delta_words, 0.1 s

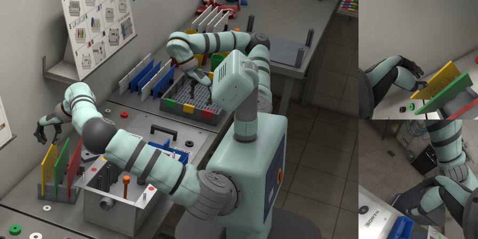R 180 1005 1767, 0 100 0, 90 0 -44, 48, tips 13 9 105, 20 70 106, 6 70 106. L -290 1069 1532, 0 100 0, 99 0 -10, 17, tips 13 -25 105, 20 -54 106, 5 -54 105. Base. Camera 1256, 6 53 85, 99 -11 0

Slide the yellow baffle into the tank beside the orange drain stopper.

R right 0 open 1t500500500i500500500m500500500 L right 0 open 1t500500500i500500500m500500500 B500500500
